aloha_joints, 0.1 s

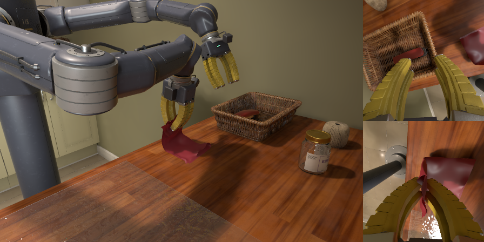R joints 76 46 -80 104 125 -108 50, 547 -229 68, -12 14 -98, 65 -74 -18, 1. L joints 99 2 -104 63 -99 65 -23, 748 -141 178, 29 -34 -90, -90 -41 -13, 46. Camera 458 -991 397, 14 92 -38, 99 -15 -1
[1.721, 0.026, -1.817, 1.101, -1.722, 1.138, -0.409, 0.42, 1.320, 0.800, -1.401, 1.816, 2.177, -1.881, 0.879, 0.01]

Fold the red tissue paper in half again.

[1.721, 0.027, -1.817, 1.102, -1.722, 1.138, -0.409, 0.41, 1.303, 0.806, -1.373, 1.693, 2.283, -1.896, 0.745, 0.00]
